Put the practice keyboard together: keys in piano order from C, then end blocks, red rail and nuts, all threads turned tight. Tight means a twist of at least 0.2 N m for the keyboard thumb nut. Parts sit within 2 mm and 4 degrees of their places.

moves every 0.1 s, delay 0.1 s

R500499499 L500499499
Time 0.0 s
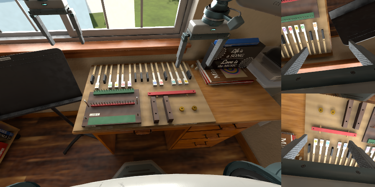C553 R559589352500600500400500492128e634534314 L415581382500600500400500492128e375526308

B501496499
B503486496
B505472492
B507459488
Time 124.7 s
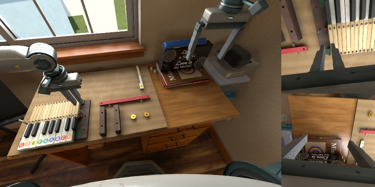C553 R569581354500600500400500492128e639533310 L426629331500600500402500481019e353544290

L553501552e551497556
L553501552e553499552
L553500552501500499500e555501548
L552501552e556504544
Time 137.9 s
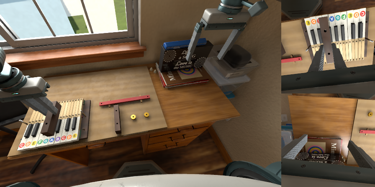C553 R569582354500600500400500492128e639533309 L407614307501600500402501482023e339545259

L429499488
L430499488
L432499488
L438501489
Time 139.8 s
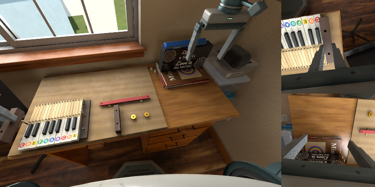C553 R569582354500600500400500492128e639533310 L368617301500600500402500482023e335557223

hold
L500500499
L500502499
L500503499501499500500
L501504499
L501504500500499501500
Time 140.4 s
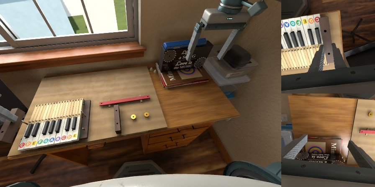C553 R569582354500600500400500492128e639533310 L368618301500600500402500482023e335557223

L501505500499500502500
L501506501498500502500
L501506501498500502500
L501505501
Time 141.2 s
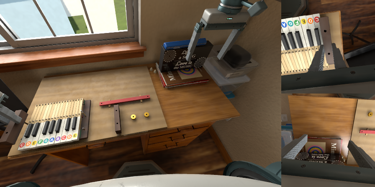C553 R569582354500600500400500492128e639533310 L368622301498600497402497481023e334556226

L500504500
L500505500502500499500
L500505499503500498500
L500505499
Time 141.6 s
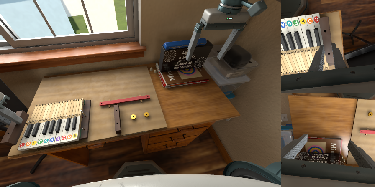C553 R569582354500600500400500492128e639533310 L368624301498600498402498481023e334556225

L500505499
L500506499
L500506500501501500500
L500506500
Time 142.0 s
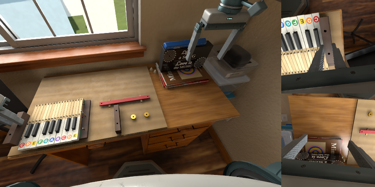C553 R569582354500600500400500492128e639533310 L368626301500600500402500481023e334557223

L500506500
L500506500
L500506500
L500506500
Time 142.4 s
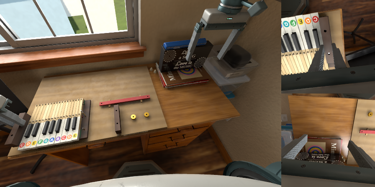C553 R569582354500600500400500492128e639533310 L368629301500600500402500482023e334557223

L501506500
L501506500
L501506500
L500506500
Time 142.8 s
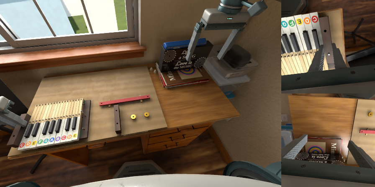C553 R569582354500600500400500492128e639533310 L368631301500600500402500482023e335557223

L500506500
L500506500
L501506500
L501505500
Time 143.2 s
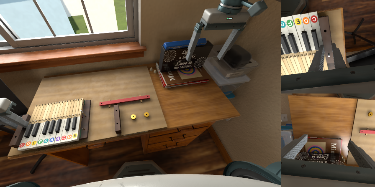C553 R569582354500600500400500492128e639533310 L368633301500600500402500482023e334557223

hold
hold
hold
L500499499500500500500
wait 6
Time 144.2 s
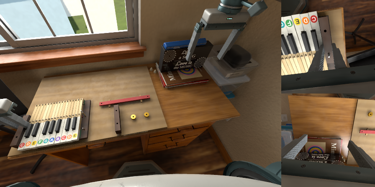C553 R569582354500600500400500492128e639533310 L368634301500600500402500482023e334557223

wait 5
L501499499500500500510
L501499499500500500506
hold
hold
hold
L500492499
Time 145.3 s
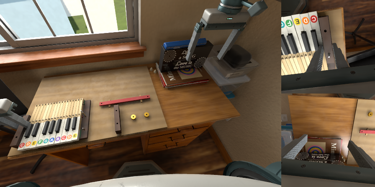C553 R569582354500600500400500492128e639533310 L368634301500600500402500482029e335557223

L501483500
L509472501501499500500
L520464503501499500511
L537470505
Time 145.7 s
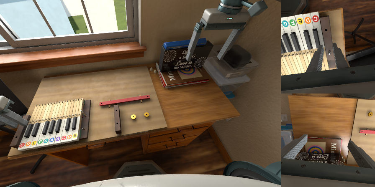C553 R569582354500600500400500492128e639533310 L369630301500600500402500482029e335557223

L552482508
L563494510
L567500510
L569501510e509488568
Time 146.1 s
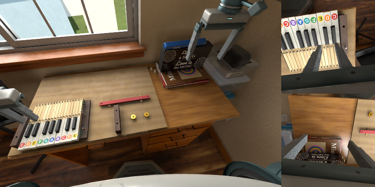C553 R569582354500600500400500492128e639533310 L385623304499600501402500481040e334555233

L569501510e512486571
L569501510
L569501510
L570502510
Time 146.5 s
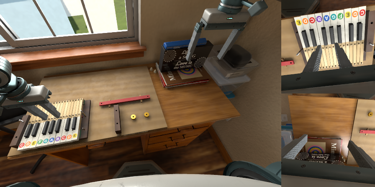C553 R569582354500600500400500492128e639533310 L407623307499600501402499481040e338550256

L570502510
L570501510e542492580
L569501510e546493576
L569501510e554494574
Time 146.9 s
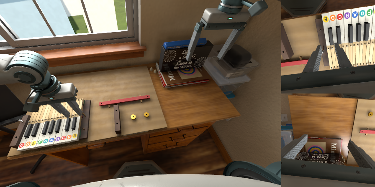C553 R569582354500600500400500492128e639533309 L430624311499600501402499481040e348548282

L569502510e556497569
L569501510e560497564
L568502509e562498558
L564503509
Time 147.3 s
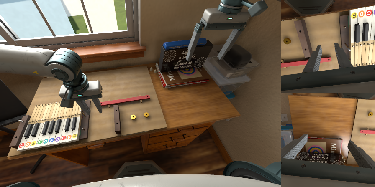C553 R569582354500600500400500492128e639533309 L452625315499600501402499481040e366546305

L558506508
L543511506
L527517503
L512516500
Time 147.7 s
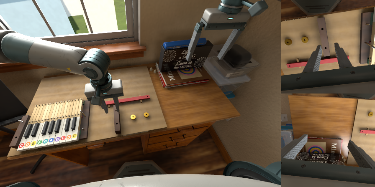C553 R569582354500600500400500492128e638533309 L470627317499600500402499481040e385546320

hold
hold
L500501499
hold
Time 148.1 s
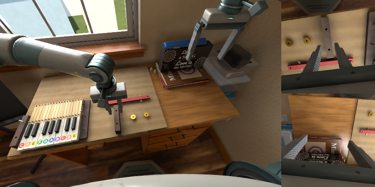C553 R569582354500600500400500492128e639533309 L472631317500600501402500481040e389550323

hold
hold
L499499499
L498499499
L497499499
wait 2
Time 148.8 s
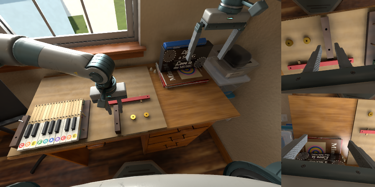C553 R569582354500600500400500492128e638533309 L472631317500600501402500481040e388550322

hold
L500506498499501500500
L500513497
L500519497
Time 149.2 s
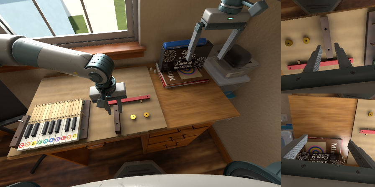C553 R569582354500600500400500492128e639533309 L471631318500600500402500481040e388550322

L499520498
L499514498
hold
hold
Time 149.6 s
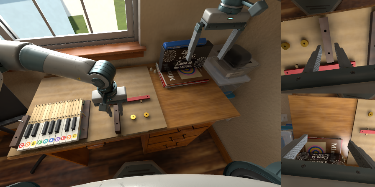C553 R569582354500600500400500492128e639533309 L471638317500600499402500482040e388555323

L500500499500500500474
hold
hold
hold
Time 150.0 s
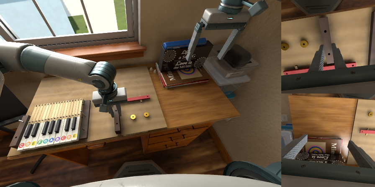C553 R569582354500600500400500492128e639533309 L471638317500600500402500482023e389556323

L499498499
L499490499
L499478499e496484498
L499461499e496469497
L498447499
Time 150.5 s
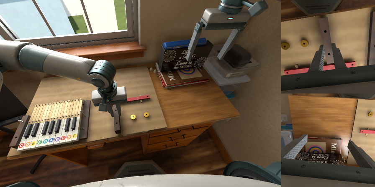C553 R569582354500600500400500492128e639533309 L471636317500600499402500482023e388554322

L490441498
L478445496
L460462494
L445479492e446492459
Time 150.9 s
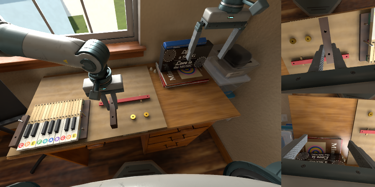C553 R569581354500600500400500492128e638533309 L469618317500600500402500482023e385541319

L435493491e439502450
L431498491e437507443
L433500490e441509440
L439501491e449510442
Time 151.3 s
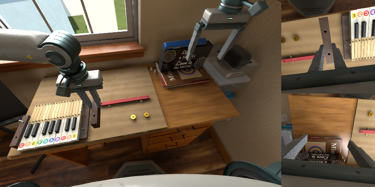C553 R569582354500600500400500492128e639533309 L450614315500600500402500482023e366540304

L454506493e465510456
L470511495
L485511497
hold
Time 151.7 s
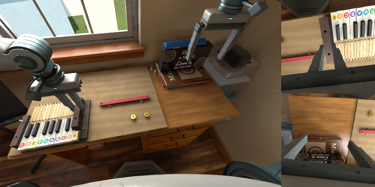C553 R569582354500600500400500492128e639533310 L435615313501600500402500482023e353543288

hold
L500499499501500500500
L500499499
hold
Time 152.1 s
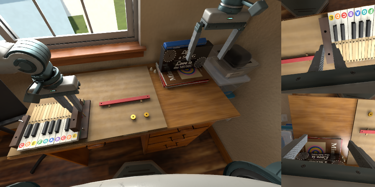C553 R569582354500600500400500492128e639533309 L432617312500600500402500482023e351544287

hold
L500500499
L501501499
L501503498
L501504498
